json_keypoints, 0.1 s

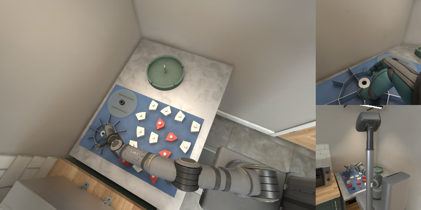R 758 98 65, 61 34 -72, 49 -87 0, 28, tips 12 11 104, 13 68 105, 5 37 62. Base. Camera 344 71 855, 24 -28 -93, -90 -43 -10
{"arm": {"points": [684.9, 57.5, 151.1, 745.8, 119.6, 65.0, 769.4, 77.4, 64.8], "thumb": [12.3, 11.2, 104.3], "index": [12.6, 67.7, 105.0], "middle": [5.3, 36.6, 62.3]}, "base": [0.0, 0.0, 0.000]}

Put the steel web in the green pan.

{"arm": {"points": [683.8, 59.7, 133.6, 746.5, 118.4, 47.4, 766.3, 83.1, 47.1], "thumb": [12.2, 16.7, 104.3], "index": [12.6, 63.1, 105.0], "middle": [5.2, 36.6, 62.4]}, "base": [0.1, -0.1, 0.000]}
